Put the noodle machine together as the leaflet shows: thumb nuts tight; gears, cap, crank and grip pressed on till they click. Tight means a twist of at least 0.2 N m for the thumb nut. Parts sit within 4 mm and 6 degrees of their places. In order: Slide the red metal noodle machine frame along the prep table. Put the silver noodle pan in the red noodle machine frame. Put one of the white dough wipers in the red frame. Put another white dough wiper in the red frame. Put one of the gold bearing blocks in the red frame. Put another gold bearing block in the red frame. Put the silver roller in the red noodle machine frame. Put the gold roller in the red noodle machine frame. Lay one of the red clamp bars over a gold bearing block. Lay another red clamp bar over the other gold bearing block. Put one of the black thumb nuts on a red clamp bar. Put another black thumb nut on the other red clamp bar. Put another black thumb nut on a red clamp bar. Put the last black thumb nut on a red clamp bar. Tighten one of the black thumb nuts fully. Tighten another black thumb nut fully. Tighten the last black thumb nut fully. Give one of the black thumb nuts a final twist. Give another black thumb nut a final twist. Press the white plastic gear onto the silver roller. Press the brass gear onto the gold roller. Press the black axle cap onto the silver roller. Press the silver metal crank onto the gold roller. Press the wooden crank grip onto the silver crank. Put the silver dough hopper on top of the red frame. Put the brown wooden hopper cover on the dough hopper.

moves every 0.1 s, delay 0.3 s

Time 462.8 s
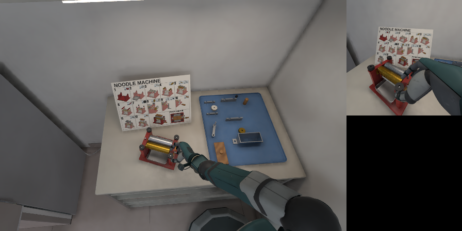C559 R505714330438579504505499600024t513519624i517575625m507543570e572609252

R500499501500499499500
R499493506503494492500m500500501
R499487513505488485500
R500485522507483478500
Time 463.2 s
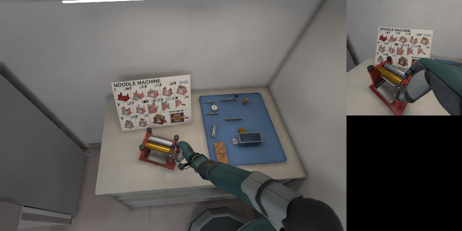C559 R505714330439579504505499600025t514519625i515574625m507544573e573609252

R502486530508479474500
R503490535508477472500
R504494535507476473500
R505501532507475474500
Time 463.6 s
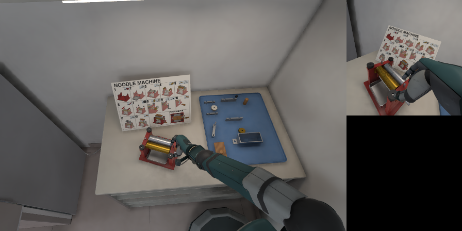C559 R506709340469595501476491597024t514519625i515574625m507544574e573609254

R506506528506476477500
R504511518504482484500
R503513509502489491500
R502509503501495496500
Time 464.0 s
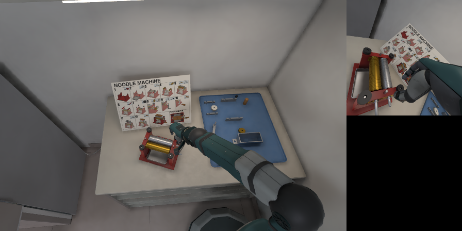C559 R509710352499600504446497584024t514519625i515574625m507544574e568613263

hold
hold
hold
R500506500
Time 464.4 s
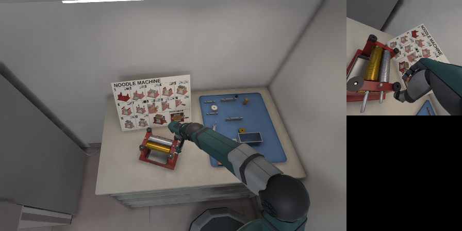C559 R510713354508600506437500578024t514519625i515574625m507544574e566615266

R501512500
R501515501
R501512501t501506500i500495500
R500507500
Ri500495500
